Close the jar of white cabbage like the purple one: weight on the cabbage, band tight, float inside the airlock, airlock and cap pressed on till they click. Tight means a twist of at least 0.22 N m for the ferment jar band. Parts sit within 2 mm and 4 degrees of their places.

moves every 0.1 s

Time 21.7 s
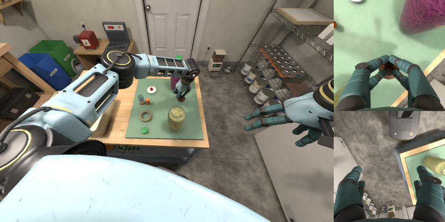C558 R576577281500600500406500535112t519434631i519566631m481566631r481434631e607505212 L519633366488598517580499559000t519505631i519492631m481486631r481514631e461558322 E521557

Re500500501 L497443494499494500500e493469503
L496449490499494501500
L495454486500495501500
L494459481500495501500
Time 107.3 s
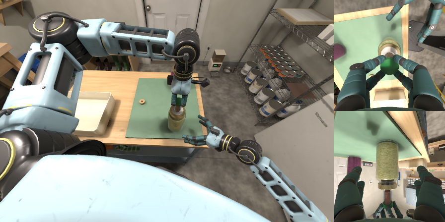C557 R531625302432545557436500423112t519434631i519566631m481566631r481434631e604598203 L512595321500600500483500401013t520514630i519485630m481485630r481517630e435537323 E521557

L499511499t498484493i501527485m501529484r501471485
L499512499i501527486m501528484r501472485
L499514499t499482491i500528485m500529484r500471485
L499515500t499481490i500529483m500530483r500470484
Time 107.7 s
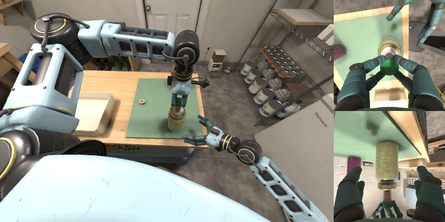C557 R531625302432545557436500423112t519434631i519566631m481566631r481434631e604599203 L512595322501600501483501401012t520513629i519485630m481485630r481516629e435537323 E521557

Lt499480490i500531482m500532482r500469483
Lt498479489i500533480m500534479r500467480
L499510499t498479489i500534480r500466480
L499507499m500535479
L499503499i500534479
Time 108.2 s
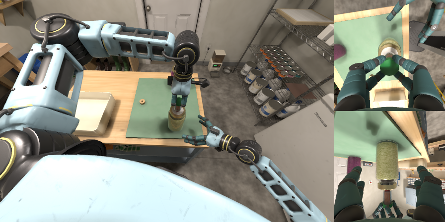C557 R531625303432545558436500423112t519434631i519566631m481566631r481434631e604599204 L512595322501600501483501401012t520513629i519485629m481485630r481516629e436537323 E521557

L499501499m500535478
L499500499
hold
hold
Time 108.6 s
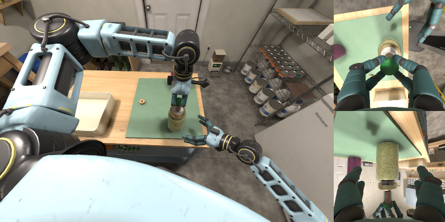C557 R531624302432545557436500423112t519434631i519566631m481566631r481434631e604598203 L512595321500600500483500401012t520513629i519485629m481485630r481516629e435537323 E521557

hold
L499500499
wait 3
Lt499486494i500522489m500523489r500478489
Lt500498499i500504499m500504499r500496499
L499501499t500502500i500498500m500498500r500502500
Lt500503500i500497500m500497500r500503500
Lt499508500i500492500m500492500r500507500
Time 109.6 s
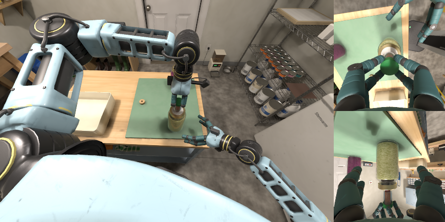C557 R531624302432545557436500423112t519434631i519566631m481566631r481434631e604598203 L512595321500600500483500401019t521517629i519482630m481481630r481520630e435537322 E521557

Lt499516501i500485501m500486500r500515501
Lt498516501i500485501m500485500
Lt499509501i500492501m500492501r500507501
Lt499502501
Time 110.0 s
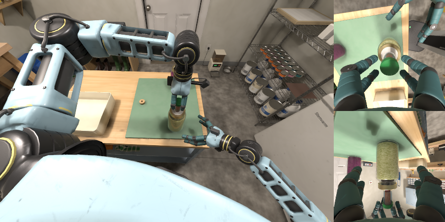C557 R531624302432545557436500423112t519434631i519566631m481566631r481434631e604598203 L512595321500600500483500401048t519532631i519468631m481468631r481532631e435537322 E521557

hold
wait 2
L500491499t500510500i500490500m500491500r500509500
L499482499t500522500i500479500m500479500r500521500
L495473499t500531500i500468500m500468500r500532500
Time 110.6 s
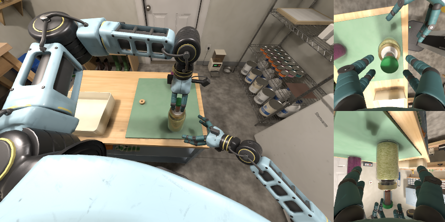C557 R531625302432545557436500423112t519434631i519566631m481566631r481434631e604598203 L512594321500600500483500401066t519542632i519460631m481460632r481540632e435536322 E521557

L488469498t500524500i500474500
L473471497t500513499m500484499r500516499
L458476496
L444483495
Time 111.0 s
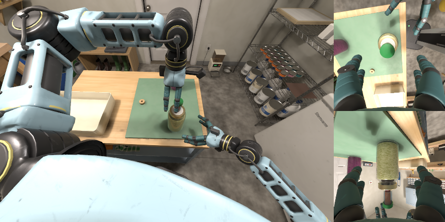C557 R531625302432545557436500423112t519434631i519566631m481566631r481434631e604598203 L503584320500600500483500401112t519566631i519434631m481434631r481566631e429534320 E521557

L437489495
L442493495
L453496495499500501500
L471498496
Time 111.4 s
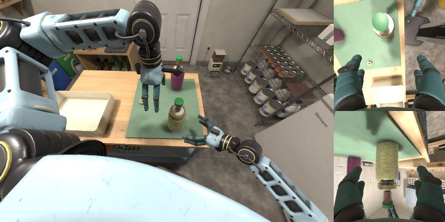C557 R531624302432545557436500423112t519434631i519566631m481566631r481434631e605598203 L487582319501600500483500401112t519566631i519434631m481434631r481566631e412536314 E521557

L485499498
hold
hold
hold
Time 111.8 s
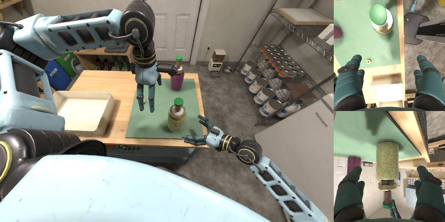C557 R531625302432545557436500423112t519434631i519566631m481566631r481434631e604598203 L484582319500600499483499401112t519566631i519434631m481434631r481566631e409537312 E521557

hold
hold
hold
hold
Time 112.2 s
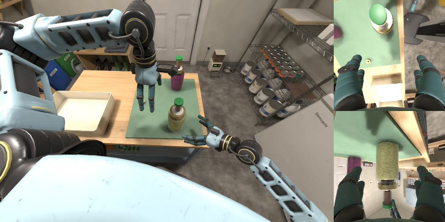C557 R531625302432545557436500423112t519434631i519566631m481566631r481434631e604598203 L484582319500600499483499401112t519566631i519434631m481434631r481566631e409537312 E521557

hold
hold
hold
hold
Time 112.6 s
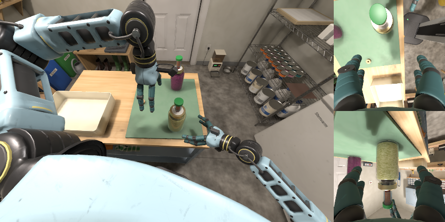C557 R531625302432545557436500423112t519434631i519566631m481566631r481434631e604598203 L484582319500600499483499401112t519566631i519434631m481434631r481566631e409537312 E521557

done
